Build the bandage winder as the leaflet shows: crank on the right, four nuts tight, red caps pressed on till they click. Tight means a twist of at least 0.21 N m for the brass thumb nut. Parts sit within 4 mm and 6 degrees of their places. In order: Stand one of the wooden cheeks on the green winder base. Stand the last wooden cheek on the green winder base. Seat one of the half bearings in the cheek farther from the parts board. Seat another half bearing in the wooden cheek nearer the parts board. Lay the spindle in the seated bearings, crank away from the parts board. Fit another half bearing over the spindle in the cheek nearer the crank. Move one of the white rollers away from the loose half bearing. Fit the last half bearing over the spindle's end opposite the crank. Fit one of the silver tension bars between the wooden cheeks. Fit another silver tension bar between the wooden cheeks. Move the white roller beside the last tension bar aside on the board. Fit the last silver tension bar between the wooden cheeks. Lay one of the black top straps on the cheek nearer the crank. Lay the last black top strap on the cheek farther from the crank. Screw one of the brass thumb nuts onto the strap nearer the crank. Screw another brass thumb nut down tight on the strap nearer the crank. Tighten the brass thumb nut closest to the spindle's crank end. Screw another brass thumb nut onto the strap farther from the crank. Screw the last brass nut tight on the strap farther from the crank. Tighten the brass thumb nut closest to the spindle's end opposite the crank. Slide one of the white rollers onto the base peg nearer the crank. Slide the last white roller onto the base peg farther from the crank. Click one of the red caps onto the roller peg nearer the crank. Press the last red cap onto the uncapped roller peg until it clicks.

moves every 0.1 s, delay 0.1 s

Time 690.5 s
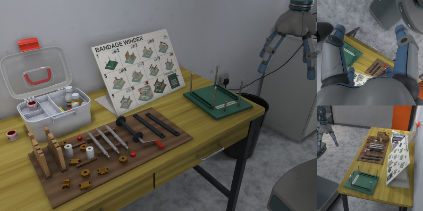C532 R596580440500600500409500459160t500407658i593500658m500593658r407500658e646524390

hold
B501500504
B503500515
B505500531
R499500500 B507500545
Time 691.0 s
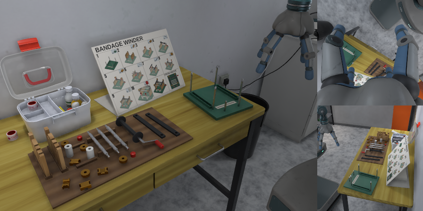C532 R594580440500600500410500456160t500407658i593500658m500593658r407500658e646524391

B510501556
R499500500 B511501564
R499500500 B512501569
B512501570
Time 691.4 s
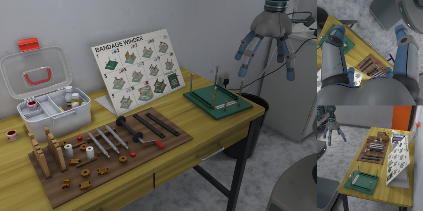C532 R575580436500600500419500441160t500407658i593500658m500593658r407500658e636524397

B512501569
B512501564
B510501556
B508500545
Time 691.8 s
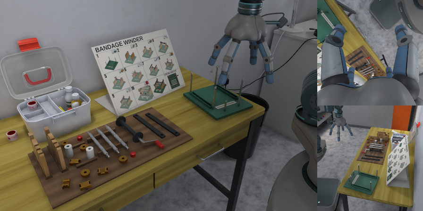C532 R556580428500600500433500426160t500407658i593500658m500593658r407500658e623524403

B506500532
B503500518
B504500507
R501500501 B513500504
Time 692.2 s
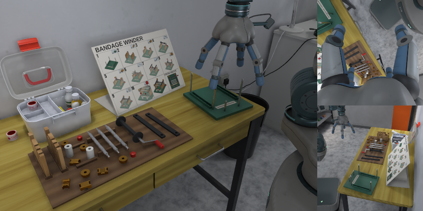C532 R548580424500600500440500420160t500407658i593500658m500593658r407500658e616524404

B528500509
B542501514
B551501518
R500500500 B554501518
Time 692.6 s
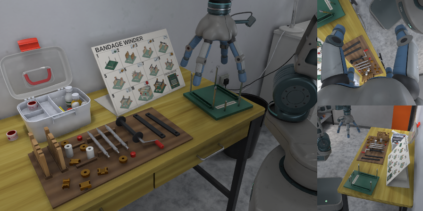C532 R535580430500600500443500418160t500407658i593500658m500593658r407500658e606524411

B553501518
B547501517
B536501513
B521500507
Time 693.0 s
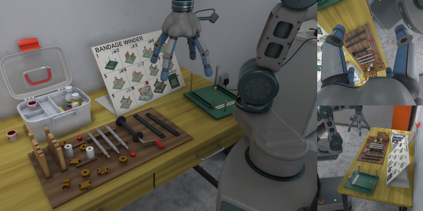C532 R515580437500600500447500415160t500407658i593500658m500593658r407500658e584524423

hold
R502499499
hold
hold
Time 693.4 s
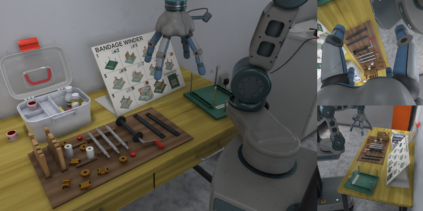C532 R510580439500600500448500415160t500407658i593500658m500593658r407500658e579524426

hold
hold
R500499500 B500500500
R500493500e500493500
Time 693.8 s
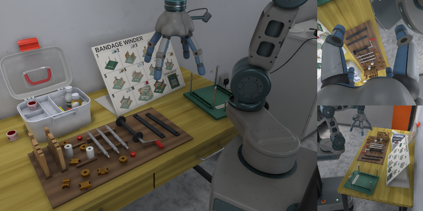C532 R510580439500600500448500415160t500407658i593500658m500593658r407500658e579524426

R500484500e500484500
R500477500e500478501
R500474500e501477502
R500473500e501477502
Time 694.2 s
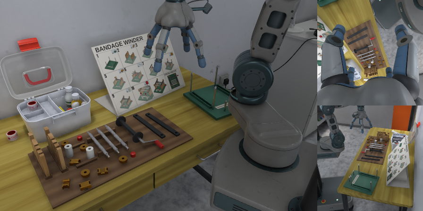C532 R510573439500600500448500415160t500407658i593500658m500593658r407500658e579518426

R500476500e500478501
R500482500e499479497
R500490500e499487496
hold
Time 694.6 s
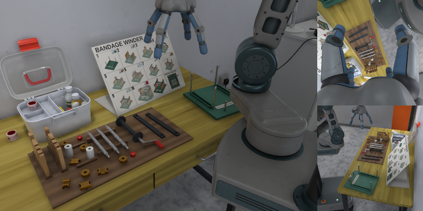C532 R510564439500600500448500415160t500407658i593500658m500593658r407500658e579508426

hold
R499495504t500502500i498500500m500498500r502500500e503498510
R499491502t500512500i488500500m500488500r512500500e506496514
R502491498e504498508
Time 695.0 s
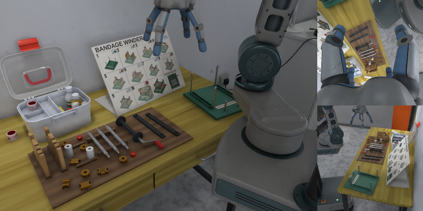C532 R509562440500600500448500415160t500408658i592500658m500592658r408500658e580507428

R501490496t500511499i489500499m500489499r511500499
R496492497500501500500t500511499i490500499m500490499r510500499
R491496498500503500500t500512500i489500500m500489500r511500500
R483504496500505500500t500513500i488500500m500488500r512500500
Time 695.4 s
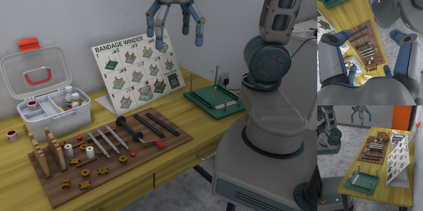C532 R509559439500600500447500415133t500425657i577500657m500577657r423500657e580506429

R471515493500508500500t500513500i488500500m500488500r512500500
R461524490500511500500t500512500i488500500m500488500r512500500
R454531488500514500500t500512500i488500500m500488500r512500500
R450534487500517501500t500512500i488500500m500488500r512500500
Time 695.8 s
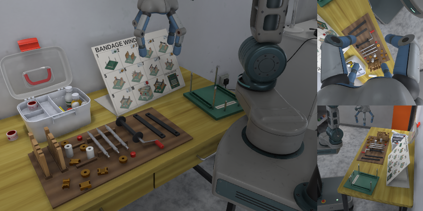C532 R496566435501600500436501423103t500441657i563500658m500563658r437500658e569506430

R449535487500519501500t500512500i488500500m500488500r512500500e452511500
R449534487500520501500t500512500i488500500m500488500r512500500e450513498
R450535487500521501500t500512500i488500500m500488500r512500500e450514496
R447535486500522501500t500512500i488500500m500488500r512500500e449517495
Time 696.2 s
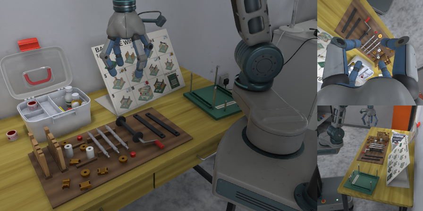C532 R474581430501600500417501445074t500456657i549500658m500549658r451500658e548510430

R448535486500522501500t500507500i488500500m500488500r512500500e448518493
R449534487500521502500t500505500i489500500m500489500r511500500e450520492
R448534486501521502500t500503500i495500500m500495500r505500500
R449535486501521501500t500501499i498500499m500498499r502500499
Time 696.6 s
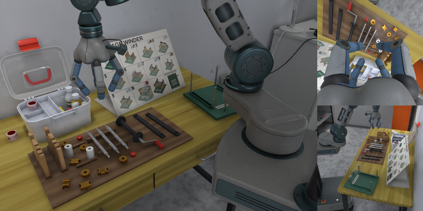C532 R452596424501600500404501474051t500465657i536500658m500536658r464500658e525518427

R448535487500520501500t500506498i492500497m500492497r508500497
R448535487500518501500t500502500i496500499m500496499r504500499
R449534487500516502500t500505499i491500498m500491498r509500498
R453532487500514502500t500507498i488500496m500488496r512500496
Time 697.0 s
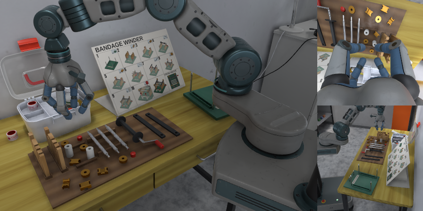C532 R430611419502600500400502502042t500469656i530500656m500530656r470500656e502530422

R461529490500511501500t500498501i503500502m500503502r497500502
R472524493500507501500
R485520497i509500503m500509503r491500503
R494514499
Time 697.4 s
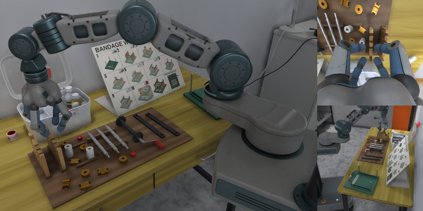C532 R415622415502600500401502516042t500469657i530500657m500530657r470500657e486543417

hold
hold
hold
hold
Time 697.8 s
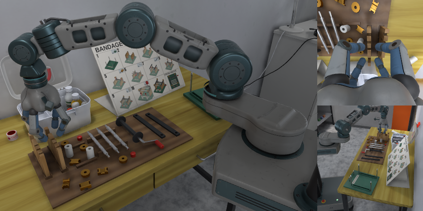C532 R414625415501600500401501516045t500468657i533500657m500533657r467500657e485545416

R500500501
hold
R500500501
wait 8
R501506501
R502513501
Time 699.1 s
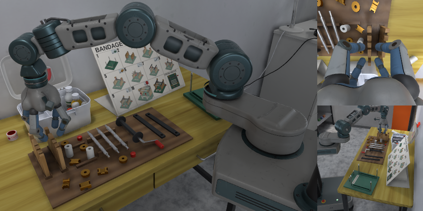C532 R414625415500600500401500516046t500468657i533500657m500533657r467500657e485545417

R502516501e500507502
R501515501e500508502
R500513500e500507501
R500511500
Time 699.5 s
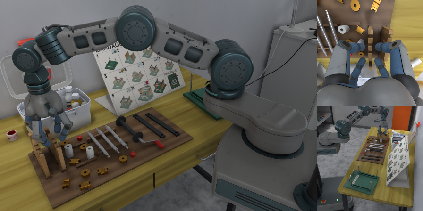C532 R415631415500600500401500516046t500468657i533500657m500533657r467500657e484548417

R500506500
hold
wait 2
Rt500505500i495500500m500495500r505500500
hold
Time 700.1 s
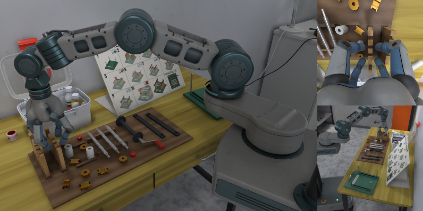C532 R415634415500600500401500516046t500468657i533500657m500533657r467500657e484549417

Rt500505500m500495500
Rt500505500i495500500m500495500r505500500
Rt500505500i495500500m500495500r505500500
Rt500505500i495500500m500495500r505500500
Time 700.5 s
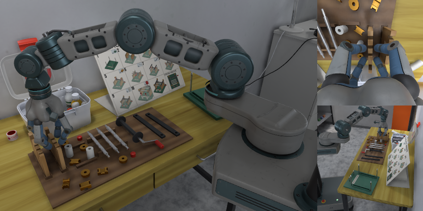C532 R415634415500600500401500516034t500474658i527500657m500527657r473500657e484549417

Rt500505500i495500500m500495500r505500500
Rt500505500i495500500m500495500r505500500
Rt500505500i495500500m500495500r505500500
Rt500500499i498500500m500499500r505500500
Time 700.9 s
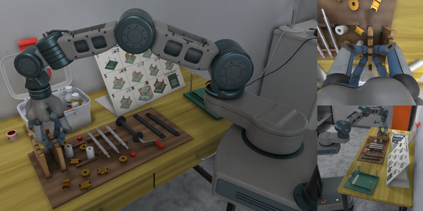C532 R415634415500600500401500516022t500480658i522500657m500522658r479500657e484549417

Rt500502499m500498499r501500499
Rt500509496i488500494m500487494r511500494
Rt500516492i477500487m500477487r521500488
Rt500520489i470500482m500470482r528500483
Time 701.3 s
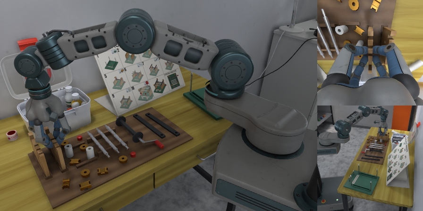C532 R415634415500600500401500516018t500482657i520500657m500519657r482500657e484549417

hold
Ri472500483m500472483
Rm500473483
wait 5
R500499499
hold
hold
hold
R500493500
R500486500
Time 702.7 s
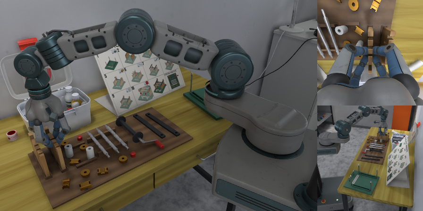C532 R415634415500600500401500516015t500483656i518500657m500518657r483500656e484549417

R500480500
R502476501501500500500
R507472505
R515470510500501500500
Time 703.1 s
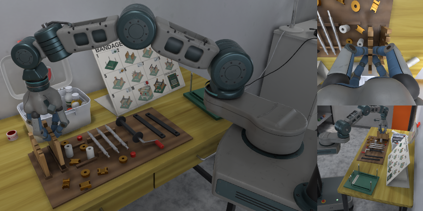C532 R415626415500600500401500516015t500483656i518500657m500518657r483500656e485545417

R527477519500501500500
R538486526
R546490531500501500500e541476523
R549491533e544477523
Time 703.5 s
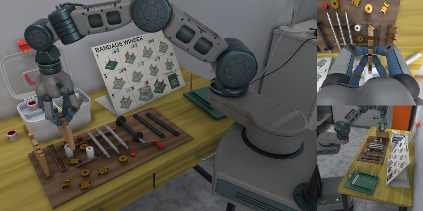C532 R426617422500600501401499517015t500483656i518500657m500518657r483500656e496535422

R551490534500501500500e545477521
R551490533e546478519
R551490534501501499500e545481516
R550490534
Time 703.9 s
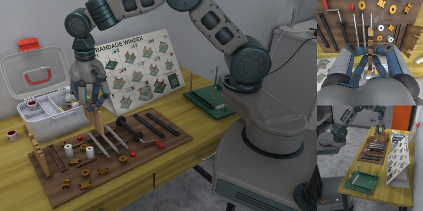C532 R447613437499600501402498518015t500483656i518500657m500518657r483500656e517525431

R550490534500501499500
R550490534500501500500
R551490534501501500500
R551490534
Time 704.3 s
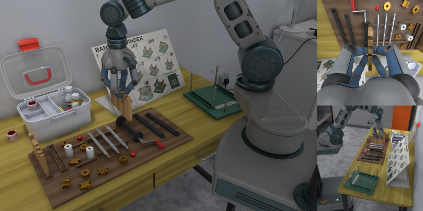C532 R469609451498600502402498519015t500483656i518500657m500518657r483500656e536517437

R550491534500501499500
R550491534500502499500
R550490534501502500500
R550490534
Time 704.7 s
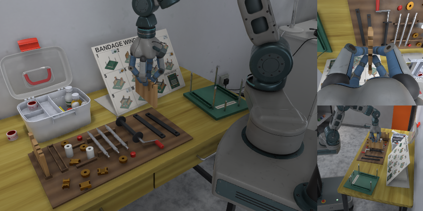C532 R488605464498600503402498520015t500484656i518500657m500518657r483500656e554512439

R550490534501501500500
R550490534t500517491i472500482m501472483r525500484
R550490534501501500500m501472483
R550490534501502500500m501472482
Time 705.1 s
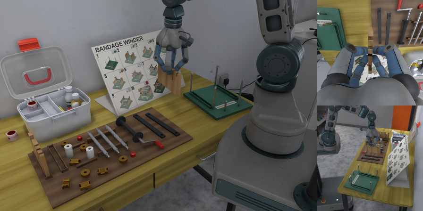C532 R513601480497600504403496522015t500483656i518500657m500518657r483500656e570509439

R550491534m501473483e526501502
R550491534m501473483
R551490533500501500500m501472483
R550490534501502500500m501472483
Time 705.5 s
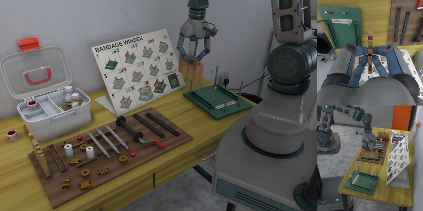C532 R535597495497600505403496524015t500483656i518500657m500518657r483500656e581509440

R550491534m501472483
R550490534m501472483
R550490534501501500500m501472483
R549493533m501472483
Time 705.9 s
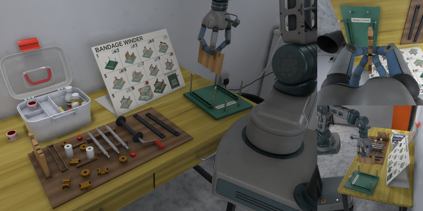C532 R557593509497600505403495525015t500483656i518500657m500518657r483500656e589510443

R546502531m501472483
R540513528m502472483
R527527519m502472483e510512517
R515538510m502472483
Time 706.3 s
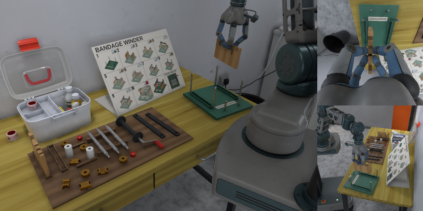C532 R576593522496600505403495526015t500483656i518500657m500518657r483500656e594513450

R506544503m502472483
R500545501m502472483
R498543499m502472483
R499538499m502472483
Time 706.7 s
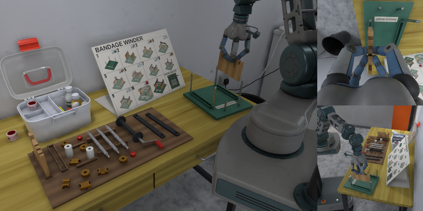C532 R581611525497600505403495526015t500483656i518500657m500518657r483500656e595518457

R499529499m502472483
R499519499m502472483
R499509499m502472483
Rm502472483
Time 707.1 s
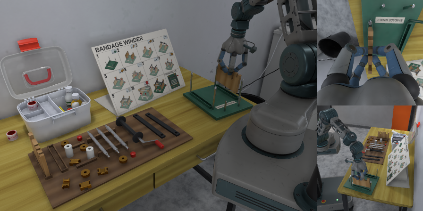C532 R581624525497600506403495526015t500483656i518500657m500518657r483500656e594521461

Rm502472483
Rm502472483
Rm502472483
Rm502472483
Rm502472483r525499485
Ri472499482m502472483r525499485
Ri472499482m502472483r525499485
R500500500i472499482m502472482
R501503500500501501500i472499482m502472482
R502506499i472499482m502472482
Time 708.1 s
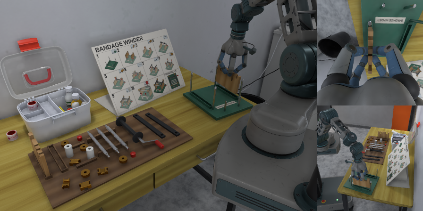C532 R580625525497600506404495526015t500483656i518500657m500518657r483500656e594521461

R503507498i472499482m502472483r525499485
R502507499500500501500i472499482m502472483r525499485
R501506499i472499482m502472482r525499485
R501504499i472499482m502472482r525499485
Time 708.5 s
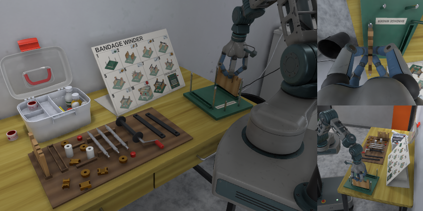C532 R581628525496600506404494527015t500483656i518500657m500518657r483500656e595522462

R500502500i472499482m502472482r525499485
Ri472499482m502472482r525499485
Ri472499482m502472482r525499485
Ri472499482m502472482r525499485
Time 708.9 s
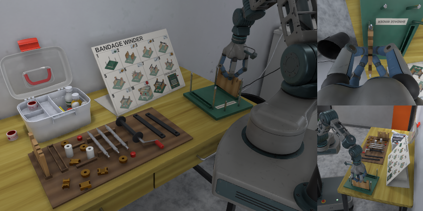C532 R582629525495600506404494527015t500483656i518500657m500518657r483500656e595523463

Ri472499482m502472482r525499485
R500500499i472499482m502472482r525499485
R501500498i472499482m502472482r525499485
R501500498i472499482m502472482r525499485
R500501499499500500500i472499482m502472482r525499485
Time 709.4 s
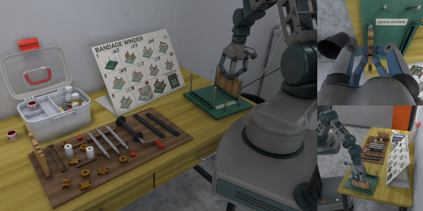C532 R582629524495600506404494527015t500483656i518500657m500518657r483500656e595523462

R499503500498500499500t501517491i472499482m502472482r525499485
R499504502498500498500t501517491i472499482m502472482r525499485
R499505502497500498500i472499482m502472482r525499485
R499505502497500499500t501517491i472499482m503472482r525499485
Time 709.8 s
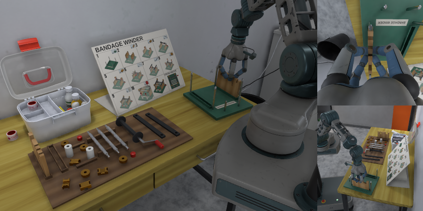C532 R582631524497600503404496527015t500483656i518500657m500518656r483500656e594524464

R498505504498500499500t501517491i472499482m503472483r525499485
R498503503498500499500i472499482m503472483r525499485
R499501501499500499500i472499482m503472482r525499485
Ri472499482m503472482r525499485
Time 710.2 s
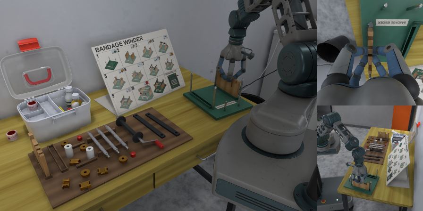C532 R581632525498600500404498527015t500483656i518500656m500518657r483500656e593526467

Ri472499482m503472482r525499485
Ri472499482m503472482r525499485
Rt501513493i477499486m502477486r521499488
Rt500505498i491500496m501491496r508500497
Rt500499500i501500500m500501500r499500500
Rt500497500i503500500m500503500r497500500
Rt500495500i504500500m500505500r495500500
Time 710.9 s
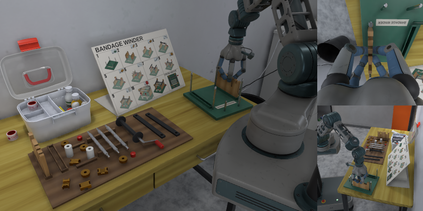C532 R581632525499600500404499527019t500482657i520500657m500520657r481500657e592526467

Rt500487500i512500500m500512500r487500500
Rt500486500i514500500m500513500r486500500
Rt500492500i509500500m500508500r491500500
Ri502500500r497500500
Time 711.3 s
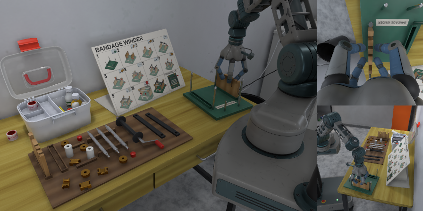C532 R581633525499600500404499527043t500468657i531500657m500531657r469500657e592526467

Rm500499500
Rm500499500
hold
Rt500500501
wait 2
Rr500500501
hold
R500499500i501500500m500501500
R500492500t500499500
R500482500
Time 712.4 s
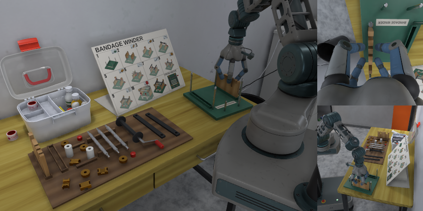C532 R581632525499600500404499527044t500468658i531500657m500531657r468500658e592526467

R497475497
R492474494
R482482488e496492487
R472493481
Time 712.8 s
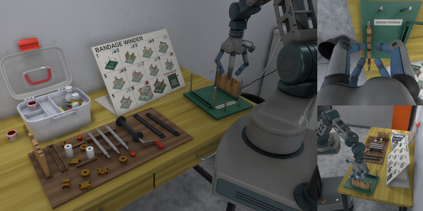C532 R580623524498600500404498527046t500467658i532500657m500532657r468500658e592522463

R462499474500499500500
R453500470
R450500467
R451500466499499500500
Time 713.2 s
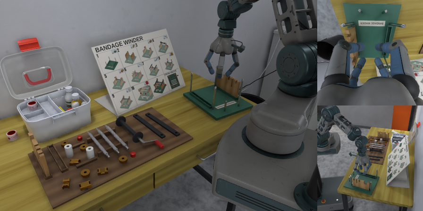C532 R564621514499600501403499526046t500467658i532500657m500532657r468500658e587518457

R451500466
R450500467500499500500
R450500467500499500500
R450500466499499500500e478500491
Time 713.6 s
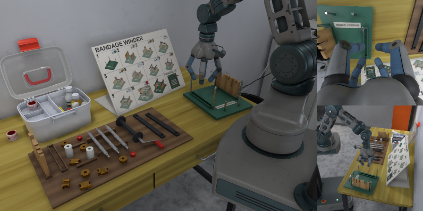C532 R542621500499600501403499525046t500467658i532500657m500532657r468500658e577515451

R450501466499499500500e477502492
R451500467500498500500
R450500467
R450500466
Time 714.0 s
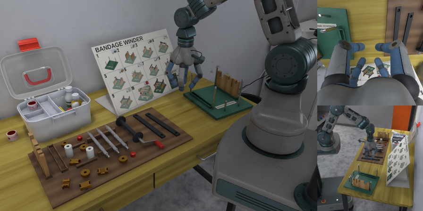C532 R521621485500600500403499523046t500467658i532500657m500532657r468500658e566515447

R451501466499499500500
R451500467
R450500467500498501500
R450500466
